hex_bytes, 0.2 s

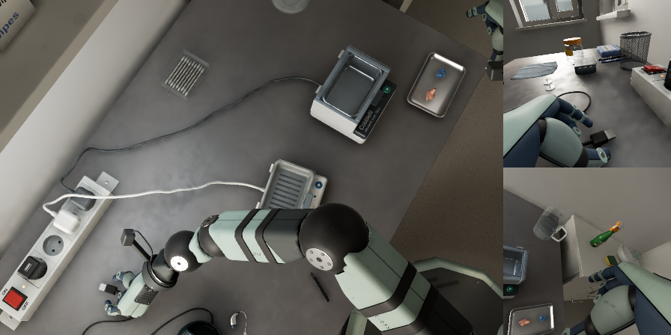R 366 745 394, 0 100 0, -23 0 97, 61, tips 13 -11 103, 13 89 104, 5 37 62, -8 33 55. L -245 1022 20, -64 75 16, 25 1 97, 21, tips 13 -16 104, 13 -62 105, 6 -36 62, -8 -33 55. Camera 1037, 1 97 25, 100 -1 0

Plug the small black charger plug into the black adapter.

8008008008008008003F4800800800800800800800800800800800800800803810800800800BEE8008008008008008008008008008007F0800
